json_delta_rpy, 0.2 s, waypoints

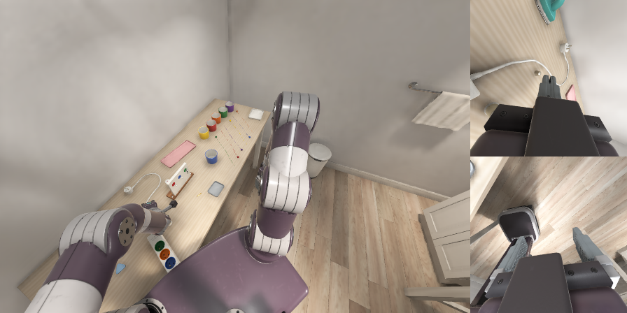R 268 -395 938, 0 0 -100, 0 -100 0, 94. L 474 144 902, 76 27 -60, 65 -23 72, 2. Base. Camera 7 -43 1610, 55 -35 -76, -54 -84 0

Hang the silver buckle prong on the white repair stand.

{"right": {"position": {"x": 0.1, "y": 0.0, "z": 0.0}, "rotation": {"roll": 0.1, "pitch": 0.0, "yaw": 0.0}}, "left": {"position": {"x": -1.6, "y": -42.6, "z": 1.1}, "rotation": {"roll": -9.3, "pitch": -9.2, "yaw": 7.3}, "grip": 0.00}, "base": {"forward": -0.1, "left": 0.0, "turn_left": 0.0}}
